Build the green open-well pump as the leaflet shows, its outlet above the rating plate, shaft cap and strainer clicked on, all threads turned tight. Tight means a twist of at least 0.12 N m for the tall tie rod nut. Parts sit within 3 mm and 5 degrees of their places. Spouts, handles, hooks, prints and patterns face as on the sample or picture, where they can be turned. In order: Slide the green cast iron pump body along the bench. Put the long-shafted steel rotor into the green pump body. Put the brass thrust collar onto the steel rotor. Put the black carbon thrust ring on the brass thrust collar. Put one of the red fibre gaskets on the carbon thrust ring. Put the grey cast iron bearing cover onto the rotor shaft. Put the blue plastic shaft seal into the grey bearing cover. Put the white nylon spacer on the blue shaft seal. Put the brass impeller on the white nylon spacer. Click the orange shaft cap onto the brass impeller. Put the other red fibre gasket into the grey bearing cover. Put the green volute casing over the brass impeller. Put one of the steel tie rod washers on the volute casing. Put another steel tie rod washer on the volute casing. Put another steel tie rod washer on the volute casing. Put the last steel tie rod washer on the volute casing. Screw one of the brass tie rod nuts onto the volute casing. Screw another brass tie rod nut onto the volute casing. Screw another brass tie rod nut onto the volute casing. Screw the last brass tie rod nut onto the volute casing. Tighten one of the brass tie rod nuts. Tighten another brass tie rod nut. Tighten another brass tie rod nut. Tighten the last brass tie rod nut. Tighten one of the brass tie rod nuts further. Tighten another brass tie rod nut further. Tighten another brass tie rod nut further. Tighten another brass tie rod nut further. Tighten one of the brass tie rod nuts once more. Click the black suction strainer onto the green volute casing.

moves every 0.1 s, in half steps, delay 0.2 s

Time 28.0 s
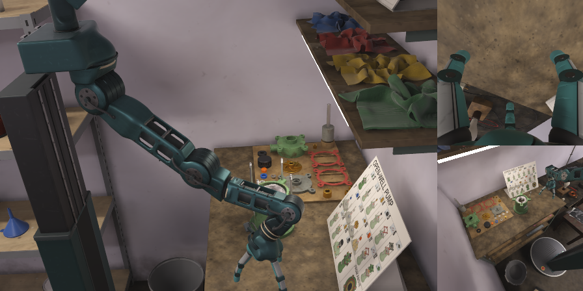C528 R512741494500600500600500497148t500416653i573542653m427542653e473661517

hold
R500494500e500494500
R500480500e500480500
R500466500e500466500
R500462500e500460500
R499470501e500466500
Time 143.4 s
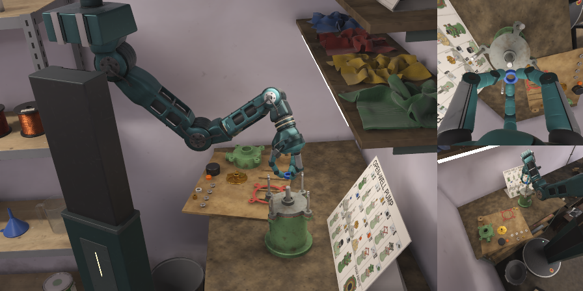C528 R537695555499600501450499587021t500482651i518510651m484509651e470665578

Rm512495495
R500500500m512495495
Rm512495494
Rm512495494
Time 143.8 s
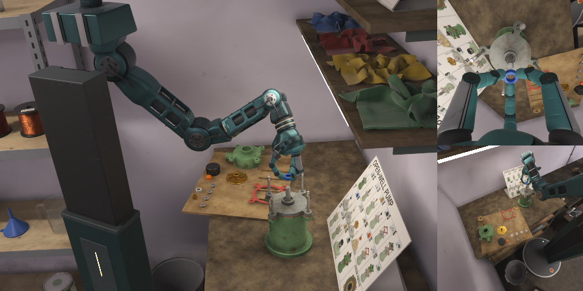C528 R537695555500600500451500587021t500482651i518510651m484509651e469665578

Rm512495494
Rm512495494
Rm512495494
Rm512495494
R497508497t500513494i481489490m518492490
R496522493503500497500t500516492i478487487m521490487
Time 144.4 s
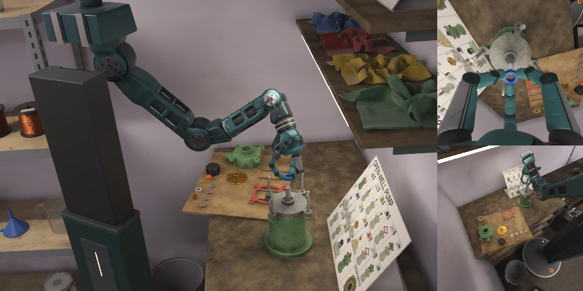C528 R537695555500600500451500587021t500482651i518510651m484509651e469665578

R494532492m522489487
R497530494m521490487
R497522497m521490488
R500514500m521490488
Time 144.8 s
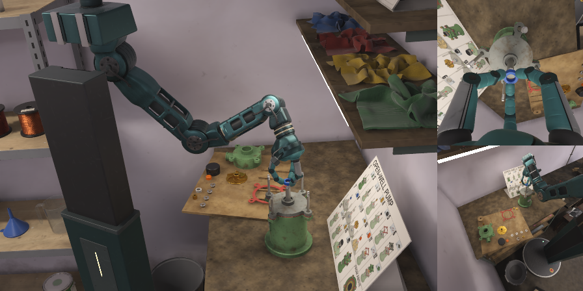C528 R537700554501600502451499587020t500483651i517510651m484509651e467667577

R500516500m521490488
R500524500m521490488
R497538500m521490488
R494552500500500500500m521490488
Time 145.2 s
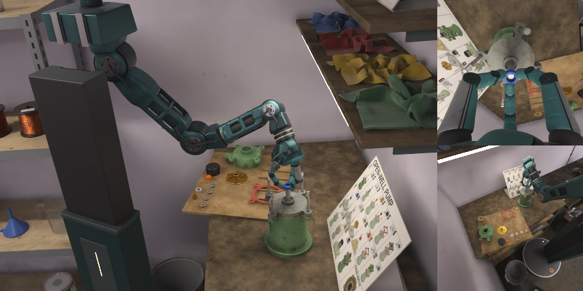C528 R537704553501600501451499587020t500483651i517510651m484509651e466668577

R497556500m521490488
R497552500m521490488
R497538500m521490488
R497522500m521490488
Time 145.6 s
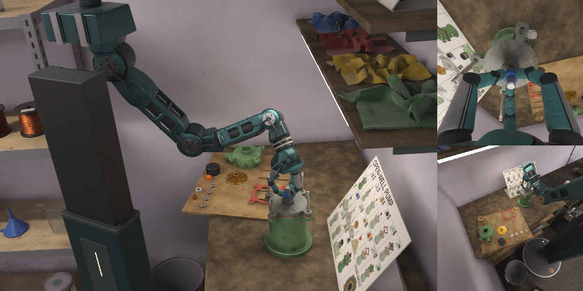C528 R536711553502600501450500587020t500483651i517510651m484509651e464670577

Rm521490488
Rm521490488
Rm522490488
R500510500500500503500t500508497i488493495m511495495
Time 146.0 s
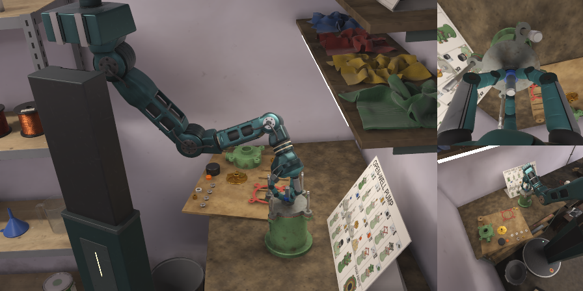C528 R536714553502600501451500587020t500483651i517510651m484509651e463671577

R499504501499500504500t500499500i499500500m501500500
R497502500i501500500m499500500
R499502499t500499500m499500500
R500500500
R499494501
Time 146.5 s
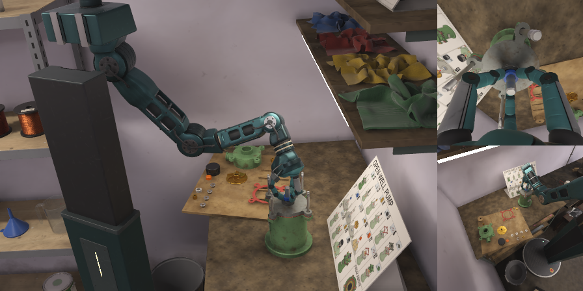C528 R536714553501600501451500587024t500481651i519511651m483510651e464670578

R499488501
R497480500
R500480500t500501499m501499499
R500488500t500499500m499500500
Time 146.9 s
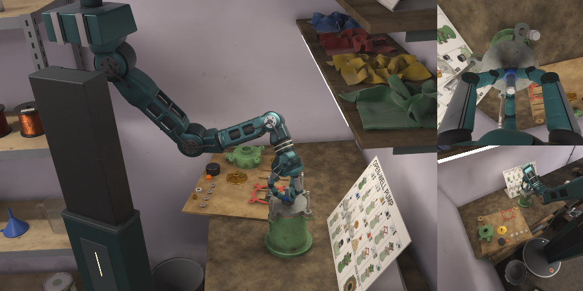C528 R536713553500600501451499587025t500480651i519511651m482510652e464670578

Rt500497501i501501501m498501501
Rm497502501
Rt500497501i502501501
Rt500503501i497498501m503498501
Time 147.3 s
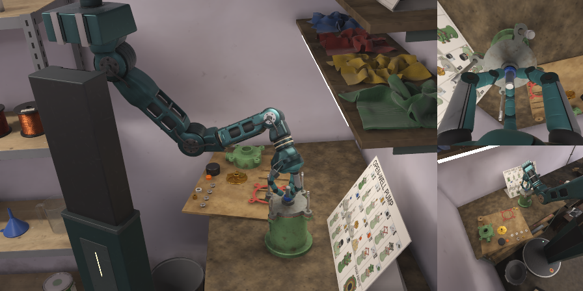C528 R536710553500600501451500587028t500478652i519511652m481511652e464670577

Rm503498501
Rt500505500i496498500m504498500
Rt500502499i498499499
Rt500505498i494497497m506496497
Rt500502500i498499500m502499500
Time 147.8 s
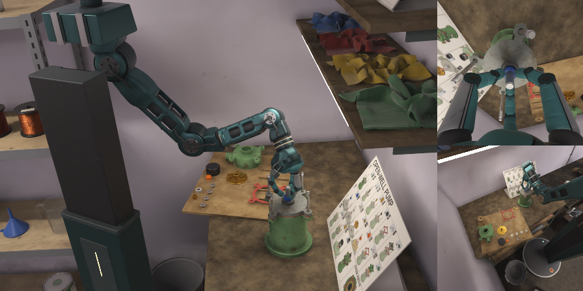C528 R536710553500600501451500587021t500482653i516509652m484509653e464670577

Rt500501500i498499500m502499499
Rt500501499i498499499m503498498
R497502500t500501499i499499499m502499499
R499506499499500501500t500502499i498499499m503498499
R500508500t500502500
